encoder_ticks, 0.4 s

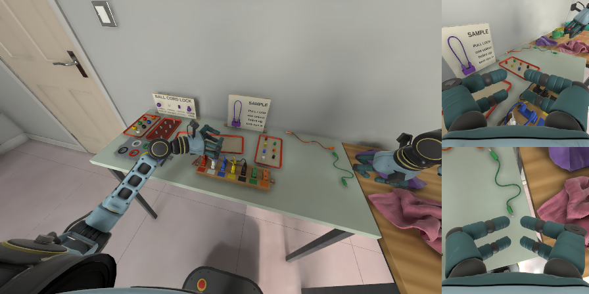R joints 33 62 -18 110 57 -98 132, 506 -392 111, 36 -12 -92, -32 -95 0, 13, tips 19 -15 109, 19 14 109, -19 15 109, -19 -15 109. L joints 9 32 -10 116 81 -46 51, 528 103 142, 58 -80 -18, -81 -59 -1, 21, tips 19 19 109, 19 -19 109, -19 -19 109, -19 19 109. Torso joints 589. Base. Camera 129 18 513, 69 16 -71, 22 -97 0
2421,2755,1848,3296,2692,934,3555,13,19,-15,109,19,14,109,-19,15,109,-19,-15,109,2150,2417,1935,3373,2964,1524,2626,21,19,19,109,19,-19,109,-19,-19,109,-19,19,109,589,0,0,2048

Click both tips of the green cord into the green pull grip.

2416,2759,1853,3301,2695,934,3558,13,19,-14,109,19,14,109,-19,15,109,-19,-14,109,2147,2419,1937,3378,2964,1525,2627,21,19,18,109,19,-19,109,-19,-18,109,-19,18,109,589,67,-1,2049
